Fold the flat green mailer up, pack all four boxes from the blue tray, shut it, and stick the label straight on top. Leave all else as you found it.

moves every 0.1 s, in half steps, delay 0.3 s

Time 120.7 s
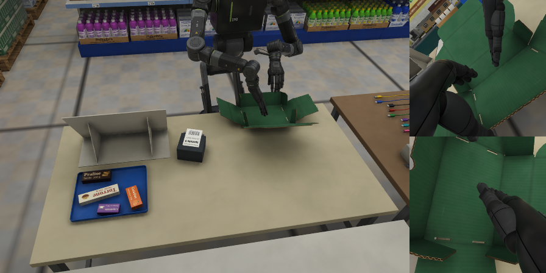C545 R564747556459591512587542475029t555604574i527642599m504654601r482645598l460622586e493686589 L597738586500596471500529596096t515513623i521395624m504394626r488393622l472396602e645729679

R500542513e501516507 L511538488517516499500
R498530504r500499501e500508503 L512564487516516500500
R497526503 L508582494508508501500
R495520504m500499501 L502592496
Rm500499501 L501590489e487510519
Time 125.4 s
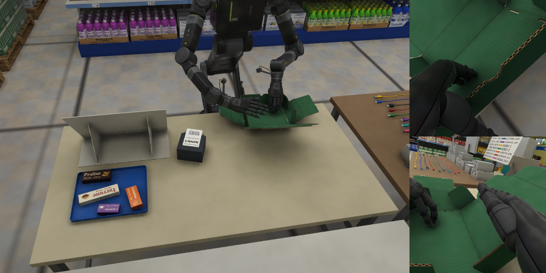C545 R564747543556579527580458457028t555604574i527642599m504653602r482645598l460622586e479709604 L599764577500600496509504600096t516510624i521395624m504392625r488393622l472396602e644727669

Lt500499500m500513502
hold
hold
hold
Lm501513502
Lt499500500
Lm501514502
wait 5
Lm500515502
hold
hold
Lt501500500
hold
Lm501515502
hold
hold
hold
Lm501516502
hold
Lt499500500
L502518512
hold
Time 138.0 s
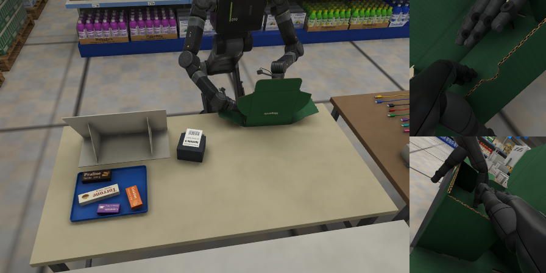C545 R569766556547588511588453498028t554605574i526641600m504653602r482645598l459626582e483716609 L599764572500600496509504600096t515512623i521395624m504394626r488393622l472396602e643726665

Rt503499500 L508388512i500511500m500511500r500511500l500509504
Rl500502494 L521408506498510501500i500511500m500512500r500511500l500508503
R500508506l500499501 L536436499494524502500i500512500m500512500r500511500l500510502
Rt502499501l500498504 L544454494490534503500t500495502i500501500m500500499r500507500
Rl500497505 L548458491488536505500t500474505i500508499m500503499r500505500l500505500
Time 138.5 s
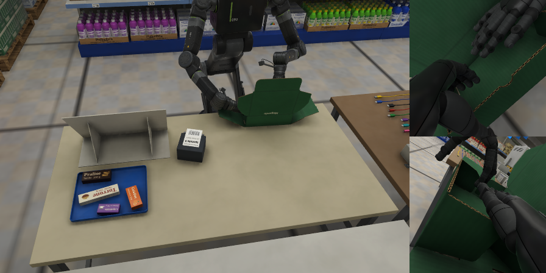C545 R569766556547588511588453498028t556604574i526641600m504653602r482645598l459629574e483716609 L601746576500600499509501600086t515512623i521412626m504411625r488409622l472407608e647721662

Rt500499501l500497504 L552462493488534505500t500497501i500504500m500504500l500501500
Rl501498504 L557466496488534505500t500499499m500504500r500504500l500503500
Rl501498503 L574472500481528508500t500500497m500504500l500503500
Rt501500500l501498503 L593480502478522514500t500493499m500502500
Rt500500499l500498503 L606486507475518516500t499491500
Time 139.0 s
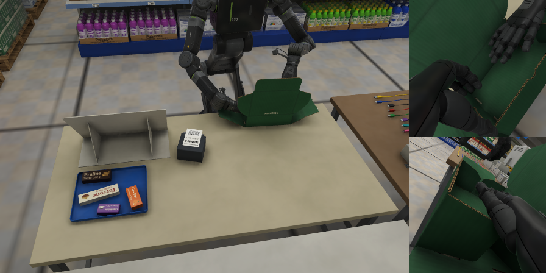C545 R569766556547588511588453498029t556603575i526641600m504653602r482645598l459626578e483716609 L613735574495599491538510592064t515500626i521423625m504421625r488420622l473417610e661712666

Rt500500499 L611488507475516516500t500489500l500501500
Rl500499502 L611494507475516516500t500488500
Rt500501500l500499502 L609498507475518516500t500497500i500502500m500501500
Rt502500500l501498503 L596508508474518519500t501482497i500511498m500506499
Rt500501500l501498503 L582520506476518521500t500497500i501500500m500500501
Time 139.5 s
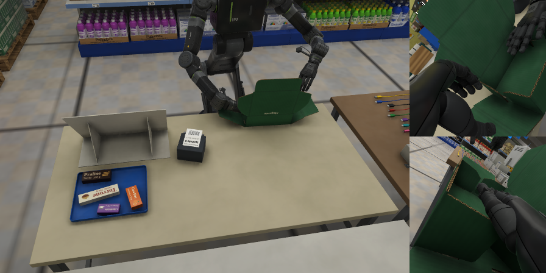C545 R569766556547588511588453498029t555604574i526641600m504653602r482645598l460624582e483716609 L638730574481594472551534579052t515490625i521423626m504423625r488422622l473421610e671707681

Rt501500500l500499502 L570532506476518521500i500497500m500498501
Rt501499500l500499502 L563540506476518521500t499505501i500494501
Rt502499500l500500501 L548560507480514517500m500499500
Rt498500500l500501499 L529580504486508512500
Rt496501500l500501499 L511594501492502506500
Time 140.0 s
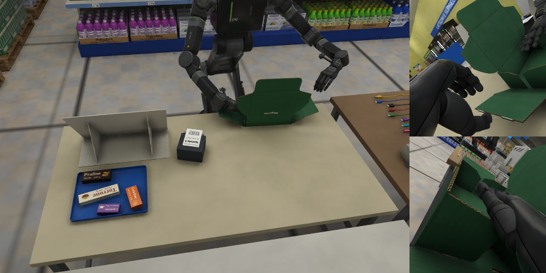C545 R569766556547588510588453498028t557604574i526641600m504653602r482645598l460622586e483716609 L661735576459580456554560559043t515482625i521425625m504424626r488422622l472421610e666712678

Rt499500500 L500598500495500504500
Rt500500501 L496572501498500501500
Rl500501498 L496534501
Rt501500500
Rt502499500
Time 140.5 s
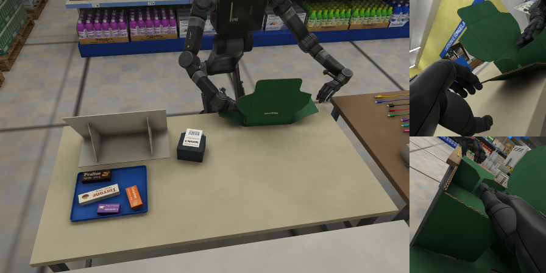C545 R569766556547588511588453498028t554604574i526642600m504653602r482645598l460623586e483716609 L666756576449571450550571550045t515483625i521424626m504423626r488422622l472421610e659713663

L498498501500500500500
Rt503499500l499502497 L498498501
Rt502499500
Rl499502496 Lr500501500
Rl499502496 L480498501t500505500i500495500m500495500r500495500l500495500
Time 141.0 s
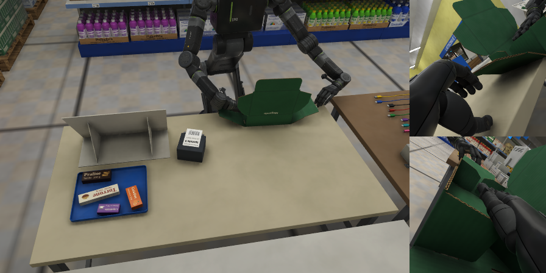C545 R569766556547588510588453498029t555604575i526642600m504653602r482645598l461622587e483716609 L666759576449571450550571550045t515483625i521424626m504423626r488422622l472421610e659712662

Rl499502495 L450498500t500510500i500490500m500490500r500490500l500491500
Rt500500499l499503495 L438482498500508500500
Rl499503494 L447458493500518500500t500509500l500496499
Rl499504493 L456444485500524500500e509482479
Rt501500500l499504493 L455444481500526500500t500501500
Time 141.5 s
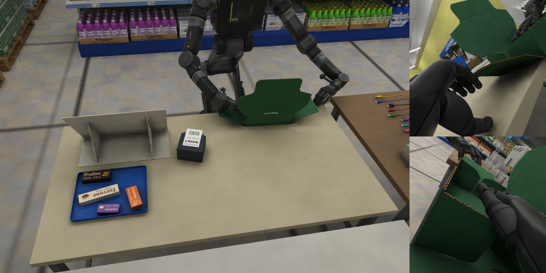C545 R569766556547588511588453498029t556603575i526642599m504653602r482645598l460622586e483716609 L660758576449571451551571550056t515487625i521417626m504416626r488415622l472413610e657717668

Rt500500501l500503493 L450450482500528500500l500499500
Rt499501501l500503493 L442454481500528500500
Rl500503493 L438464477500528500500
Rt500499500l500501496 L436476471500532500500
Rt499500500l500500499 L452486475500526500500
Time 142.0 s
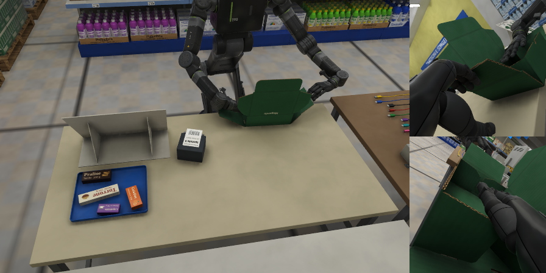C545 R569766556547588511588453498028t555604574i526642599m504653602r482645598l459626580e483716609 L647746572440571463561570537065t515494625i521414626m504414626r488413622l472411609e657713660

Rt502499500l500499501 L477492488
Rt501500500l500499502
Rl500499503
Rl500498504
Rt502499500 Lm500499500
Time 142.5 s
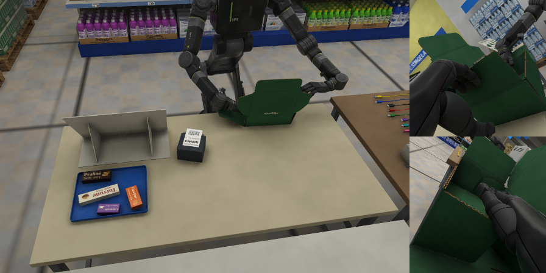C545 R569766556547588511588453498028t554604574i526642599m504653602r482645598l459627576e483716609 L636742567434571476567570525065t515493625i521414626m504414626r488413622l472411609e653707648

Rl500498503 L492500499500502500500m499499499
Rl500499503 L468502493500512500500
Rt501499500l501499503 L444506487500520500500
Rt499500500 L433508483500520500500m500499500
Rt502499500l501499502 L433512489500516500500i500499500
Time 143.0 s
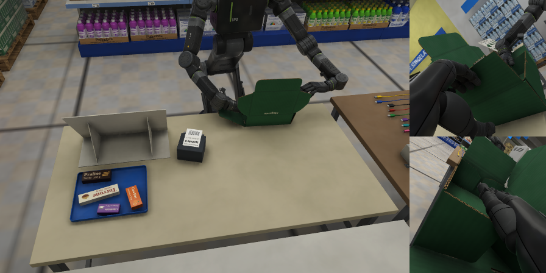C545 R569766556547588511588453498029t555604574i526642599m504653602r482645598l459625581e483716609 L635742567434571476567571524065t515493625i521414626m504413625r488413622l472411609e651706646

Rt503499500l500498502 L433512492499512498500m501500501
Rl500498503 L435510495499510498500i500497500
Rl500498503 L458508497
Rt500499500 L484504500502502499500i500498500m500501500
Rt499500500l500499501
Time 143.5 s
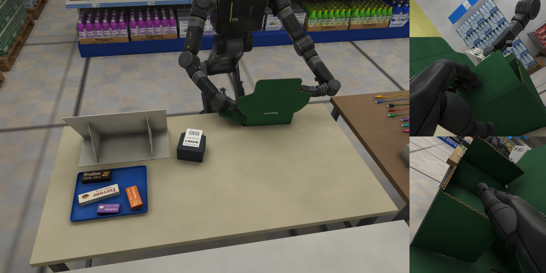C545 R569766556547588511588453498029t556603574i526642599m504653602r482645598l460623584e483716609 L619744564430570486569571513065t515493625i521415626m504412625r488413622l472411609e642703636

Rl500499501 L498498501i500501500
Rt502499500 Li500501500
Rt496502500 L497500503500500494500t500498500i500502500m500503500r500503500l500503500
Rt501500500 L493508501503502482500t500496500i500504500m500505500r500504500l500505500
Rt501500500 L488516502504504471500i500504500r500504500
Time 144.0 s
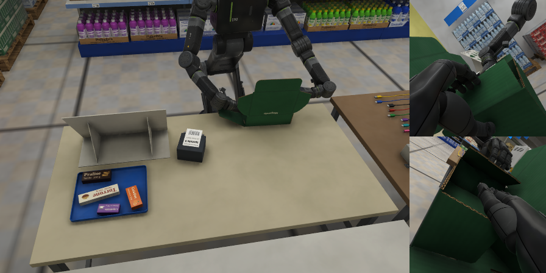C545 R569766556547588511588453498029t555603574i526642599m504653602r482645598l460622587e483716609 L615745563430571488570571513065t515493625i521413626m504413625r488413622l472411609e641703635

Rt499501500 L488520502506502464500t500496500i500504500m500505500r500505500l500504500
Rt498501500 L491522502506500461500t500501500i500504500m500505500r500505500l500505500e521510522
Rt497501500l500500499 L493522501506500461500t500501500i501500500m500501500l500503500
L496522501504500462500t501493500i500503500m500501500
Rl500501498 L496522501504500462500
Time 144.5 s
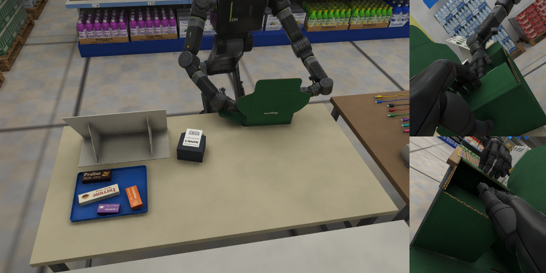C545 R569766556547588510588453498028t553605574i526642599m504653602r482645598l460622587e483716609 L614750564450586492585550514058t515490625i521418626m504417625r488419622l472418609e644706640

Rt501499500l500500499 L497522500504500462500t500492500i500504500m500502500r500502499l500501500
Rl500500501 L497522500504500465500t500494499i500505500m500504500l500503500
Rl499500500 L498522501504500468500t500495499i500506500m500505500r500501500l500505500
Rt501500500l500500501 L501518502504500473500t500495499i500506499m500505499l500505500
Rl500501499 L501512502503500479500i500505499m500504499l500504500
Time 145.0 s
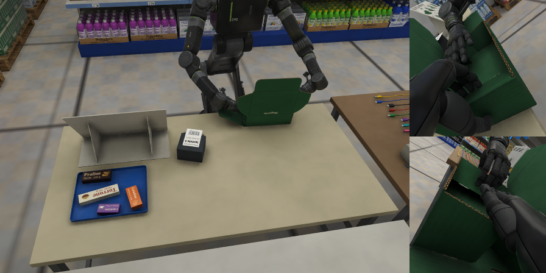C545 R569766556547588511588453498027t550605574i526642599m504653602r482645598l460622585e483716609 L614756563482598497597519516047t515482624i521421626m504419625r488422621l472421609e646706641

L503508500503500485500t500496500i500504500m500503500r500501500l500503500
L504504502501500489500i500503500m500503500
L507500502t500497500i500504500l500502500
L507496502t500497500i500504500m500503500r500501500l500503500
L507494502i500505500m500503500
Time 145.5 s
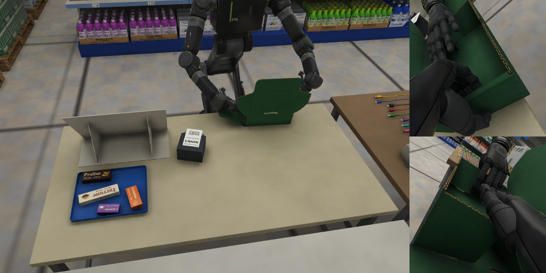C545 R569766556547588511588453498027t551605574i526642599m504653602r482645598l460623585e483716609 L615760564499600500599501516035t516476624i521427625m504425625r488423622l472427609e645705640

L507490502t500498500m500504500l500503500
L507492502t500497499i500506499r500501500l500503500
Lt500496499i500506499m500504500
Lt500495499i500506499m500504499r500501500
R501498502500500500500 L500498503t500495499i500506499m500504499r500501500l501501500
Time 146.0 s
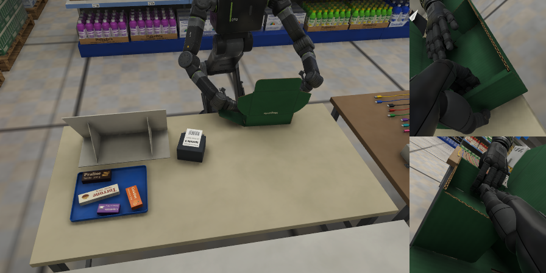C545 R569766556547588510588453498027t551605574i526642599m504653602r482645598l460623585e483716609 L617759564500600500599500516029t516472624i521429626m504428625r488424622l472431609e646705640

Lt500495499i500507499m500504499r500502500l501502500
Rt501499500 Lt500493498i500507498m500504499l500502500
Rt504499500 Lt501492498i499507498m500504499r500502500
Rl500499501 Lt501490497i499508498r500502500l500501500
R498500501 Lt501489497m500504499
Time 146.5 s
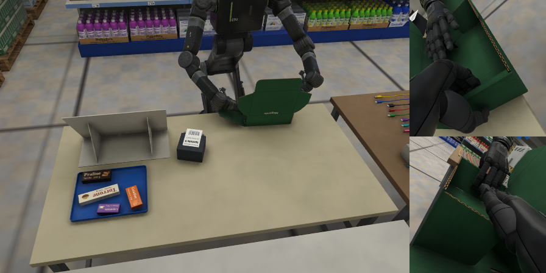C545 R569766556546588510589453498028t551605574i526643598m504653602r482645598l460623585e483716609 L617759564500600500599500516023t516470623i521432625m504431625r488426622l473434609e646705640

R498502504t501500500 L501494502t501488496i500508498r500502500
R495506507502502499500 L504492502t501487496i500509498m500505499r500502500
R495508507 L506490500t501486496i500510498r500502499
Rt501499500 L504492502t501486496i500511498m501505499r500503499
R498508504503500500500 L504492502t501485495i499512497m501507498l500502500
R500508506t501499500l500501499 Lt501484495i499514496m500508498
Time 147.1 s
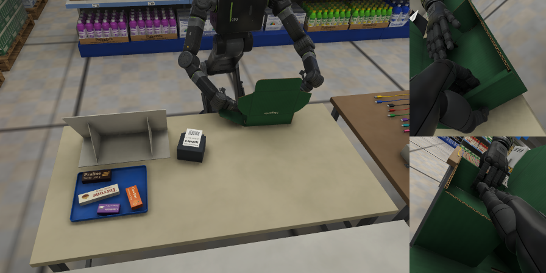C545 R569766556547588510588453498029t555604574i526643598m504653602r482645598l460622586e482717610 L617758564500600500599500516021t516468623i521432625m504431625r488429622l473435609e647704640

L503494500t502483494i499515496
Lt502481494m500508498l500503499
R497508505 Lt502480493i500515496m501509498
L503498500t502478492i500516495m501509497r500502500
Lt502477491i499517495m500510497
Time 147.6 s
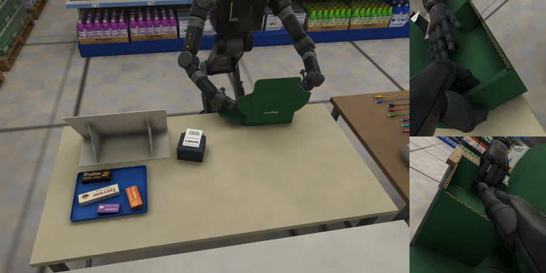C545 R569766556547588510588453498029t555604574i526643598m504653602r482645598l460623585e482716610 L617757564500600500599500516020t516467623i521433625m504432625r488431621l472435610e647704640

Ri500502498 Lt502476490i499518494
Rt501500500l500499501 Lt503475490m500510497r500502500
Rt502500500i500502497 Lt503474489i500517494r500502500
Ri500501499
Ri500499501l499500500 Lt503473488i499517494m501509497r500503500
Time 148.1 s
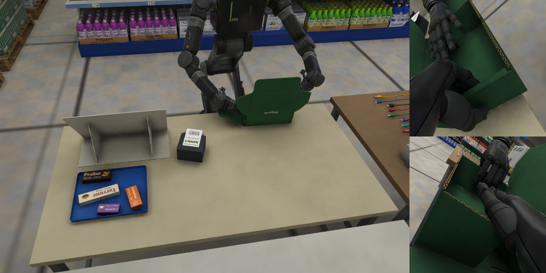C545 R568766557547588510588453498030t555604574i526644597m504653602r482645598l460623585e482716610 L618757564500600500599500516016t515466623i521436625m504434625r488433621l472436609e647704640

hold
Rt501499501i500499501 Lt503473487i499516494m500508497r500503500l500502500
Lt503475487i499516494m500508497r500503499
Lt503474487i499517494m500509497r500503499
Rl501500500 L496498501t503472485
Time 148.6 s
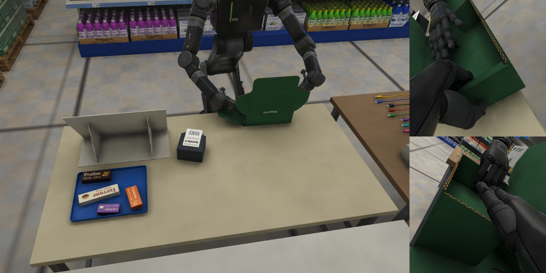C545 R568766557547588510588453497030t557604574i526644597m504653602r482645598l459623585e482717610 L619757564500600500599500516004t516459621i521441624m504439624r488436621l472437609e647704640

L496500501i499518493m501509496
Rt499500500
Rt499501499 L496500501
Rt498501499
hold
hold
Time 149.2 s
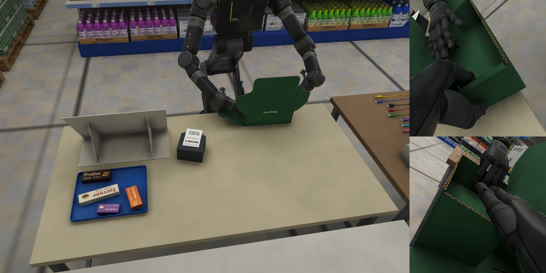C545 R568766557547588510588453497030t556604574i526644597m504653602r482645598l460623585e482717610 L618758564500600500599500516004t517460622i524442625m505441624r488439620l473438609e647704640

Lt502480491i497511495m500506497r500501500
Rt499500500 Lt500495498i499503499m500501499r500501500
Lt500501500i501499500m500499500r500499500l500499500
Rt499501500 Lt500501500i501499500m500499500r500498500l500498500
Lt500501500i501498500m500498500r500497500l500497500
Rt500500501 Lt500501499i500498500m500497500r500497500l500497500
Rt502499501 L498498501i500498500m500498500
Lr500501500
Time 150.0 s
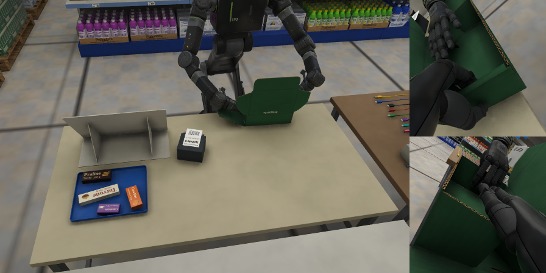C545 R568766557547588510588453498029t554605574i526644597m504653602r482645598l460623585e482717610 L618758564500600500599500516009t516464623i524440625m505439624r488437620l473437609e647704640

Rt501500500 L498490501m500501500r500503500
Rt503499500 L498460501500502500500
L500432500500504500500
L499418498500506500500
Rt502499500l499500501 L501428502t501498500
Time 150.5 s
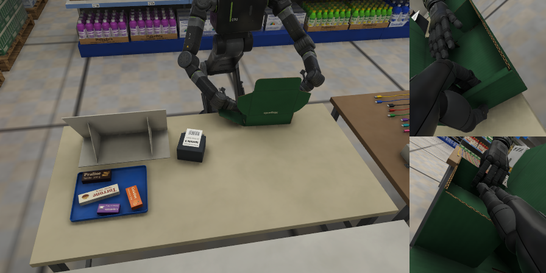C545 R568766557547588510588453498030t556604575i526644597m504653602r482645598l460623585e482717610 L618757564500600500599500516013t516466622i524438625m505437624r488437620l473434609e648703640

L517458504500502500500
Rt500500499 L527490504t499503501i499498500m500499500r500499501l500499500
Rt499501500l500500499 L521510503t499505502m499498501r500498501
Rl500501499 L507516502t498505502i498498501r500498501
L498518501t499504501
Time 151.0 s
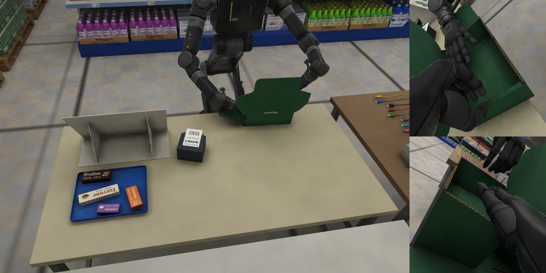C545 R568766557547588510588453498030t557603575i526644597m504653602r482645598l460623585e482716610 L620741564500600500599500513011t517464622i524438625m505438624r488438620l473434609e651699640

Rt499500500l501500501 L496520501r500499500
Rl501498502 L498524501
Rl501497503 L501530502i499497500
Rt500501500l500499501 Li499495501
Rt499501500l500501499 Lm500497501
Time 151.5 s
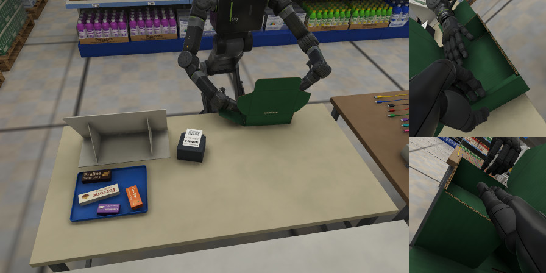C545 R568766557547588510588453497029t555604574i526644597m504653602r482645598l460623585e482716610 L621744564499600499599501512017t515470624i522439625m504437625r488436621l473433609e650700639

Rt501500500 Li499493502
Rt498500500l500501499 Li499492503m500496502
hold
Rt502499500l499501499 Li499491503m501496502
Rt503499500l499501498 Lm501496502
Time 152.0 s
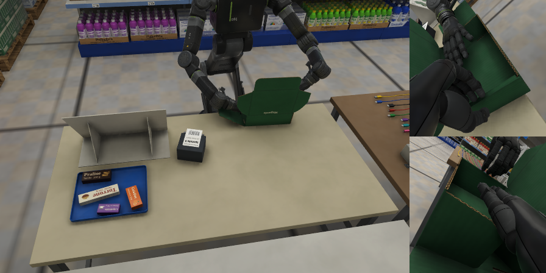C545 R568766557547588510588453497029t555605574i526644597m504653602r482645598l460623585e482717610 L621745564498600499599502512017t515470624i521439624m504438624r488436621l473433609e650700639

Rt502499500 Li499490502
R498494501t502499500l500499500 L504518502t500505500i499485502m500491502r500495500l500495500
R496456501 L503492500t500510501i499477502m500484502r500489500l500489500
R482418500499502498500l500502497 L485470497502496496500t500512500i499474501m500480501r500488500l500489500
R452408502495508497500l500502497 L440464488501486492500t500508500i500493499m500486500l500492500
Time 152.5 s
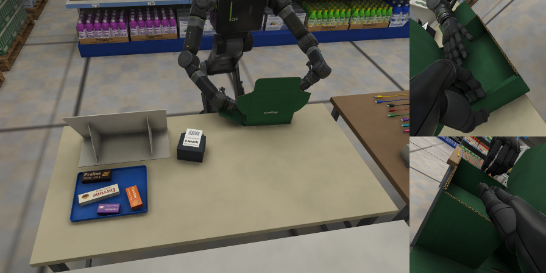C545 R568766557547588511588453497029t554604574i526644597m504653602r482645598l460623586e482716610 L621744564498600499599502512019t515471624i521438624m505436625r488435621l473433609e650700640

R423416511495514497500e399472526 L403478482502478487500i501505499m500499499
R411424516493516498500 L394498480502474487500m499505499
R410424514493518498500 L407520480501476489500i501505500m499506500e458506478
R414426510493516498500 L443554486m500503500
R414428510493516498500 L477580491
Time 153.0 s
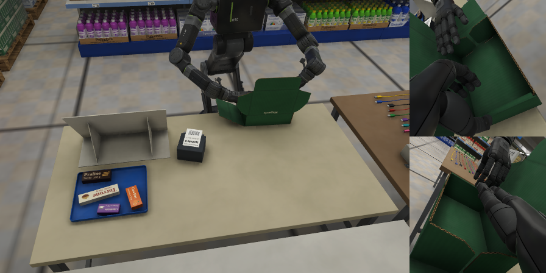C545 R557747557548588505588452493030t556604574i526644597m504653602r482645598l461621587e460710614 L609740561505600502597495523049t515483624i521420625m505419626r488423621l473421609e645700636

R413438509492516497500 L495590497
R403450507494516492500 L497584497
R395472500495516488500e441468561 L497558500
R402488497495514485500e457480555 L498536501
R442498497 L501524502
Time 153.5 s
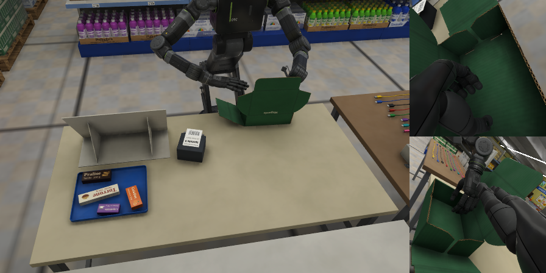C545 R533729559550586491584449483030t556604574i526644597m504653602r482645598l461621587e438699626 L598757557508600503595491531045t515483624i521423625m504423625r488422621l473420609e636705634

R484500500 L505526503
R503500497
Li499496501
Li499495501m499497501
hold
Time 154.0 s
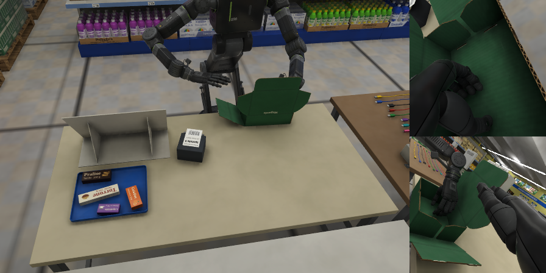C545 R517726558556582484579442478030t556604574i526644597m504653602r482645598l461621587e433696634 L596763557507600502595493531042t515483624i522426624m504425625r488422621l473420609e634706634

L508524503i499494501
L508524503i499493502m500496501
Lm500496502
R505500496 Li499492502m500495502
hold
Li499491501
hold
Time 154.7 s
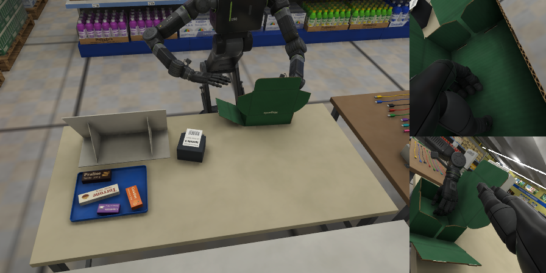C545 R517726558555582485579442478030t556604574i526644597m504653602r482645598l461622587e433696633 L597763557506600502595494531043t515483624i521426625m504424625r488422621l473420609e634706634

Li499490501
Rt505497502i500497503m500499501 Lm500495501
Rt521476515i498488513m500491508r501497503l500502498 Li499489501
Rt519447534i496476521m500480516r502487512l502498502
Rt492420545i495468522m500468518r504480516l506491509 Li499489501
Rt446410535m500468514r504475517l509488512 Li499488501
Rt443436517i498485507m499477508r503476512l509486512
Rt464464501m500486503r502483507
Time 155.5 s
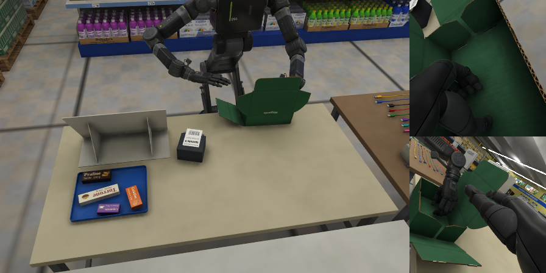C545 R517726558555582485579442478049t577568598i524626613m504638615r484636606l462621588e433697633 L597763557506600502595494531044t515483624i521425625m504423625r488422621l473420609e635706635

Rt489486497 Li499487501
Rt493495498r500497501
R502502496t494500500i500496501m500498500r500498500l501499501
R493510495500500497500t496507501i500490501m500493500r500493500l501495503 Lm500496502
R480522496499500493500t499512501i500485501m500488500r500488500l500491505 Li498486501
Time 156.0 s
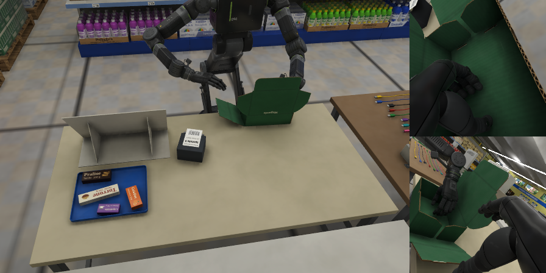C545 R517726558555582485579442478096t520488623i521606624m504607626r488608621l471605602e433697633 L597763557506600502595494531044t515483624i521425625m504423625r488422621l473420609e635706634

R472530495497500490500t500511501i500488500m500489500r500488500
R471532493497500490500t500512500i500489500m500489500r500488500l500493503 Li498486501
R472532492498500491500t500511500i500490500m500488500r500488500l501491503
R472532492498500491500t500511500i500495500m500488500r500489500l501491502
R478534493498500491500t500504500i500496500m500495500r500495500l500491501 Li499486500m500497501
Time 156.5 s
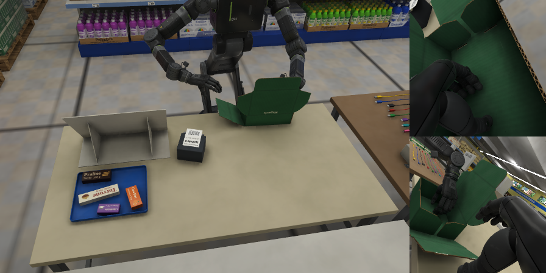C545 R513731557560578483575438479076t515500625i521589625m504594626r488594622l472596606e434701637 L597763557506600501595494531045t515483624i521424625m504422625r488422621l473420609e635706635

R482538494498500491500t500503500m500496500r500496500
R490540495t500503500i500497500m500499500
R496542495500500497500t500499500i500499500r500499500e514518498
R502542496t500502500i500499500m500499500e515516495 Li499485500m499498501
R505544496t500501500i500501500e519518497 Li499485501
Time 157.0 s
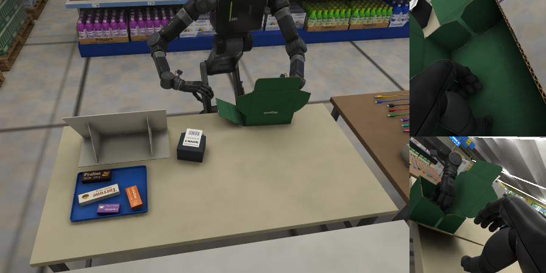C545 R507740556566573482570431480055t515511625i521581626m504582626r488582622l472583609e439709639 L597763557506600501595494531045t515483624i521424625m504422625r488422621l473420609e635706635

R506542498499500498500e520520499
R506542498
R505544496 Lm500498501
R505542496502500499500
R503530497
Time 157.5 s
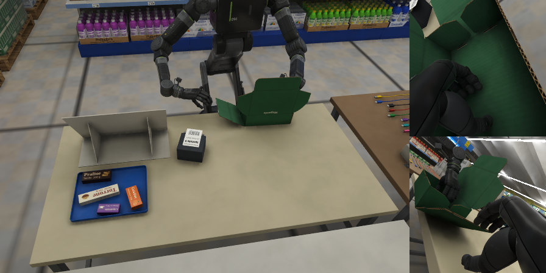C545 R507751556568571481569430481052t515513625i521580626m505581626r488581622l472583609e443714638 L597763557506600501595494531045t515483624i521424626m504422625r488422621l473420609e635706635

R503514497 Li499484500m500499501
hold
hold
R500500497
hold
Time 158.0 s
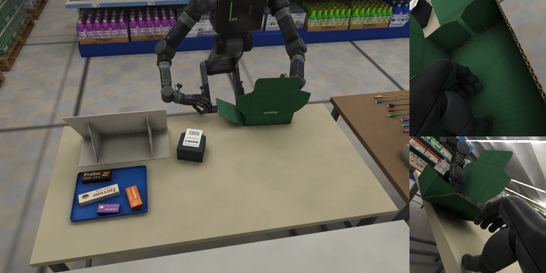C545 R507758556568571481568429481052t515513625i521580626m505581626r488581622l472583609e447717637 L597763557506600501595494531045t515483624i521424626m504422626r488422621l473420609e635706635

Lm500500501
R499500496
Li500484500
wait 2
R531500500t500496500i500504500m499504500r500504500l500504500 Li500484500
R559496502t500494500i500506500m499506500r500506500l500506500
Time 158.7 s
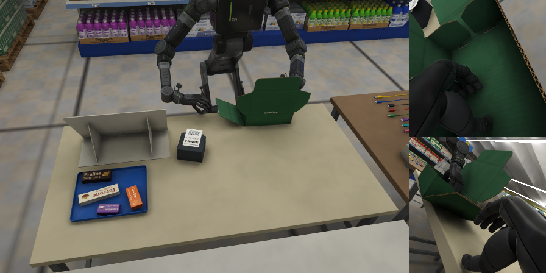C545 R507758556568571481568429481052t515513625i521580626m505581626r488581622l472583609e447716637 L597763557506600501595494531045t515483624i521423625m504423626r488422621l473420609e635706635

R562480502500496500500 Lm499500500
R548460498500490500500m500503500e497488484 Li500485500
R544450494500488500500e495484475
R550450494500488500500e500488476
R557456496500488500500e508494475
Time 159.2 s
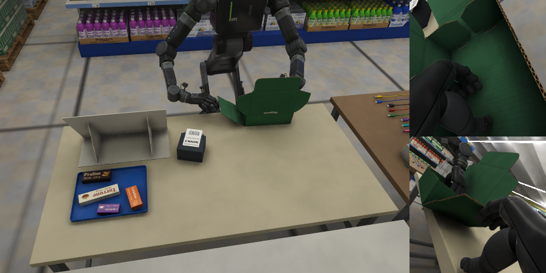C545 R518754557569571484569429483064t515508625i521586626m504586626r488587622l472589609e448717636 L597763557506600501595494531046t515483624i521422625m504423625r488422621l473420609e635706635

R561462495500488500500e515496471
R568474497500488500500e525502468 Li500486500m501500500
R571486494500488500500e535506467
R571498494500486500500e541508465
R570504496500486500500e547510465
